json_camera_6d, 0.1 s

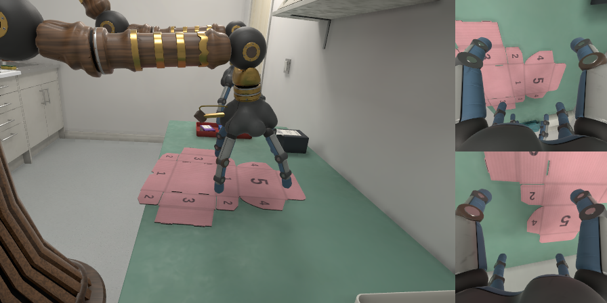R 55 35 691, 7 86 51, 68 -41 61, 195, tips 0 -110 179, 109 0 179, 0 109 179, -109 0 179. L 49 -127 984, 7 98 20, 69 -19 70, 195, tips 0 110 179, 110 0 179, 0 -110 179, -110 0 179. Base. Camera 1266, 9 -93 -36
{"right": {"position": [0.055, 0.035, 0.691], "rotation": [-0.729, -0.306, 0.612, 0.681, -0.409, 0.607], "gripper": 0.195, "thumb": [0.000, -0.110, 0.179], "index": [0.109, 0.000, 0.179], "middle": [0.000, 0.109, 0.179], "ring": [-0.109, 0.000, 0.179]}, "left": {"position": [0.049, -0.127, 0.984], "rotation": [-0.720, -0.093, 0.687, 0.690, -0.194, 0.697], "gripper": 0.195, "thumb": [0.000, 0.110, 0.179], "index": [0.110, 0.000, 0.179], "middle": [0.000, -0.110, 0.179], "ring": [-0.110, 0.000, 0.179]}, "base": [0.000, 0.000, 0.000]}

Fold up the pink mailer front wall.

{"right": {"position": [0.051, 0.037, 0.696], "rotation": [-0.720, -0.312, 0.621, 0.692, -0.402, 0.600], "gripper": 0.195, "thumb": [0.000, -0.110, 0.179], "index": [0.109, 0.000, 0.179], "middle": [0.000, 0.109, 0.179], "ring": [-0.109, 0.000, 0.179]}, "left": {"position": [0.049, -0.127, 0.984], "rotation": [-0.720, -0.094, 0.687, 0.690, -0.194, 0.697], "gripper": 0.195, "thumb": [0.000, 0.110, 0.179], "index": [0.110, 0.000, 0.179], "middle": [0.000, -0.110, 0.179], "ring": [-0.110, 0.000, 0.179]}, "base": [0.000, 0.000, 0.000]}
